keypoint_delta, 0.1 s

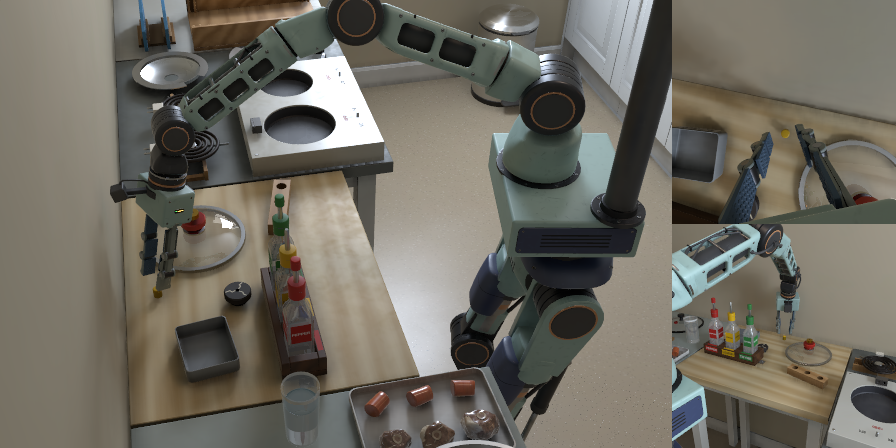R -330 1053 1140, -20 96 -18, -64 1 77, 42. Base. Camera 1972, 0 64 77, 100 0 0

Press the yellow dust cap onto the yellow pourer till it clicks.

R501520500500500499500500500
